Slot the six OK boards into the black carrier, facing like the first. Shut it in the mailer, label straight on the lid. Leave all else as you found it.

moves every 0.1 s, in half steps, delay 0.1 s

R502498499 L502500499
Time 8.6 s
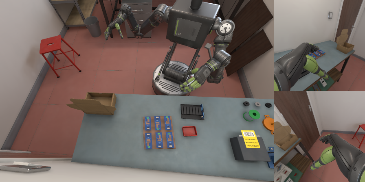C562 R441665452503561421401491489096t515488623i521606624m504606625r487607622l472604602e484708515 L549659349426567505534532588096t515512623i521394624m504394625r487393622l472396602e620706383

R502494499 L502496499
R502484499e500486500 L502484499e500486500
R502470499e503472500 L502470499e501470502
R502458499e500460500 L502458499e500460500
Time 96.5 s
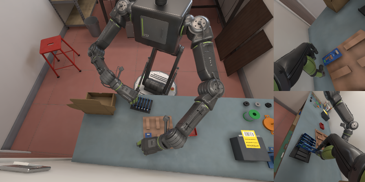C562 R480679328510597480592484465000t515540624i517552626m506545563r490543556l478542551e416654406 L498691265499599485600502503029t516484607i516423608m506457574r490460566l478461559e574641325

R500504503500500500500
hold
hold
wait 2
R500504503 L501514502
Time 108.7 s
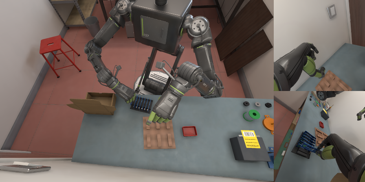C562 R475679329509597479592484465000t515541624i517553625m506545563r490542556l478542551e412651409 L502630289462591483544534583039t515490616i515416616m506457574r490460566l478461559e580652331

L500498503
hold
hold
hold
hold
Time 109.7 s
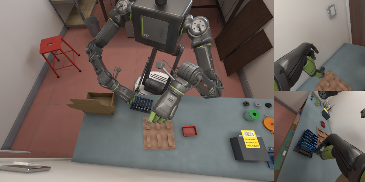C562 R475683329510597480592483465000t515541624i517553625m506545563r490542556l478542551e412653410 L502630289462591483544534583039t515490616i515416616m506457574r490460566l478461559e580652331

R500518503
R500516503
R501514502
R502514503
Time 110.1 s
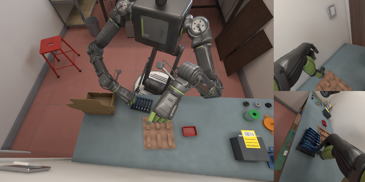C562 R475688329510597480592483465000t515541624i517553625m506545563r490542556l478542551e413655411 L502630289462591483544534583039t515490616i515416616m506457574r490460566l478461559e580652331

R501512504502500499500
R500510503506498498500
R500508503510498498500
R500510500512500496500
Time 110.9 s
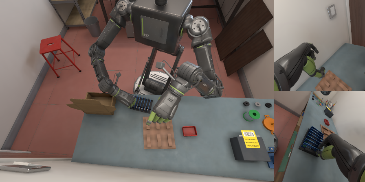C562 R475693329514599491592484464000t516541624i517553625m506545563r490543556l478542551e416656408 L502630289462591483544534583039t515490616i515416616m506457574r490460566l478461559e580652331

hold
hold
hold
hold
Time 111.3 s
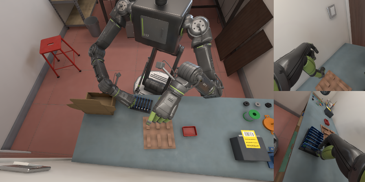C562 R475693329514599491592484464000t516541624i517553625m506545563r490543556l478542551e416656408 L502630289462591483544534583039t515490616i515416616m506457574r490460566l478461559e580652331

hold
Rt501504499i501496499
R498502504t501500500i500499500
R495502503t500498500i500502500
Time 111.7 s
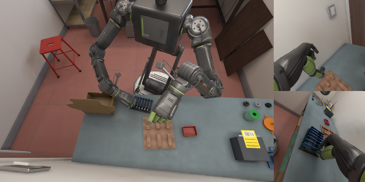C562 R475693329514599491592484464000t516541624i517553625m506545563r490543556l478542551e416656408 L502630289462591483544534583039t515490616i515416616m506457574r490460566l478461559e580652331

R493502505t500496500i499504500
Rt499493500i499505499m500500502r500499502l500499501
R495500503t499491501i499505500m500497504r500500504l501497503
R497490502t500495501i499505500m500500505r500499503l501498505
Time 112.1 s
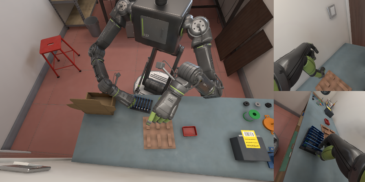C562 R475693330514599491592484464000t515538624i516557625m507545563r490543557l478541551e416656409 L502630289462591483544534583039t515490616i515416616m506457574r490460566l478461559e580652331

R501482502i499505500m500498505r500497504
R507470503498500501500i499502500m500500507r500498504l500500502
R515462504495498503500i500499500r500498504l500501503
R527464508489496505500r500500502l500500504
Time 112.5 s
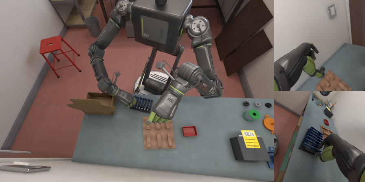C562 R475690330513599491592484464005t515532625i515563625m507543570r490540562l478539556e415655409 L502630289462591483544534583039t515490616i515416616m506457574r490460566l478461559e580652331

R541472510485494506500r500500502l500500502
R548478513481492508500l501500501
R551480513481492508500m500500501r500500502e504494492
R542484512483494507500
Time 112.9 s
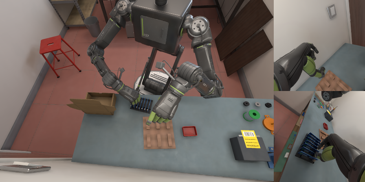C562 R483684331509598481594485469005t515533625i516561625m507543573r490540565l478539559e415654407 L502630289462591483544534583039t515490616i515416616m506457574r490460566l478461559e580652331

R530488508487494506500
R516492506r500501500
hold
R500498503499500498500
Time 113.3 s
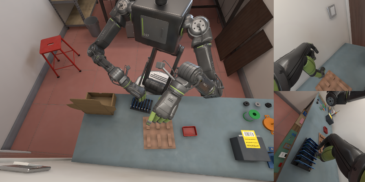C562 R489682332505596472596487474005t515533625i516561625m507543574r490540566l479539559e416653406 L502630289462591483544534583039t515490616i515416616m506457574r490460566l478461559e581652331

hold
hold
Rt500498500i500504501m499501501
Rt499483502i499521501m499504510r500499505l500499502
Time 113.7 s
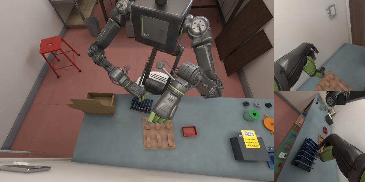C562 R490681332506596472596487475005t515532625i516561625m507543574r490540566l479539559e416653406 L502630289462591483544534583039t515490616i515416616m506457574r490460566l478461559e581652331

Rt499458498i498546494m497527534r498509529l501498514
Rt500443487i502554486m497564538r495544547l497519540
Rt500451481i505545482m497577520r496578535l492561539
Rt499472484i504524487m499555500r496575509l489581510
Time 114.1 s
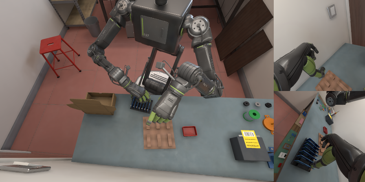C562 R489682332506596472596487474096t515483620i516613617m503587616r486565609l478546591e416653406 L502630289462591483544534583039t515490616i515416616m506457574r490460566l478461559e581652331

Rt500489492i504510493m501524494r502547490l493561487
Rt501496496m502510495r503519491l499526484
Rr503508495l501509491
Rt500499498r501503498l500505494 Lt500501500i500499501m500500501
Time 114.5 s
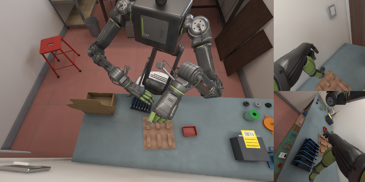C562 R490682332506596472596487474096t515464607i521629607m504628609r487629606l469621589e416653406 L502630289462591483544534583039t515490616i515416616m506457574r490460566l478461559e581652331

Lt501505504i502494506m499499512
Lt501512508i504486509m498487534
Lt497517507i505485507m499456547
Lt500515503i506490502m501443536
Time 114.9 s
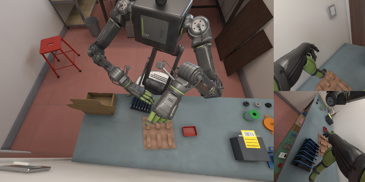C562 R490682332506596472596487474096t515464606i521629607m504630608r488631604l469625584e416653406 L502630289462591483544534583057t516500622i518403624m505451600r490460566l478461559e581652331

Lt502509500i505494499m502455515
Lt501504499m502476501
hold
hold
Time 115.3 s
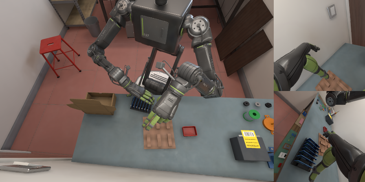C562 R490682332506596472596487474096t515464606i521629607m504630608r488631604l469625584e416653406 L502630289462591483544534583096t516512623i523398626m507396626r490460566l478461559e581652331

R500514503t500505505i500495504m500495504r500495505l502496505 Lt500489501i501510500m500512500
R498530504500498500500 Lt500484501m500512500
R499540506i500496504m500496504r500495504l502495505 Lt500486501i500509499m500512500
R498540504t500502503i500496504m500496504r500494504l501496504 Lt500488500i500508499m500512500
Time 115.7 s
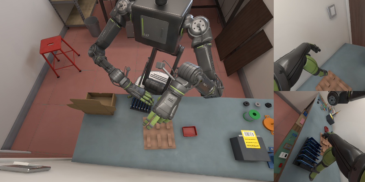C562 R489686333506596472596487475096t515468610i521625611m504626611r488626609l471621588e416655407 L502630289462591483544534583078t515499624i524408626m507405625r490460566l478461559e581652331

R500538503t500502502i500496504m500496504 Lt500487500i500511500m500512500
R500536503498500501500t500503502i500496503m500496503 Lt500487500i500512500m500512500
R500528503t500503502 Lt500489500i500512500m500512500
R500518503t500501500i500498501 Lt500491500i500512500m500512500
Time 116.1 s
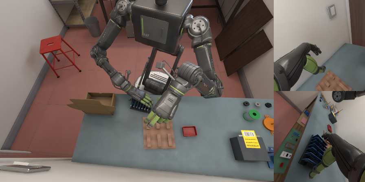C562 R489695333506596472596487475096t515471613i521621615m504621616r488621612l471618591e418659409 L502630289462591483544534583049t515484625i524421625m507420625r490460566l478461559e581652331

Rt500504502i500496502m500498501 Lt500501500i500501500m500501500
R500500503t500499500i501500500m499500500 Lt500495499i500503499m500503499r500500499l501500499
Rt500502501i500499500m500499500 Lt500497500i500503500m500503500r500500501l501500500
Rt500505503i500498501m500498501 Lt500496500
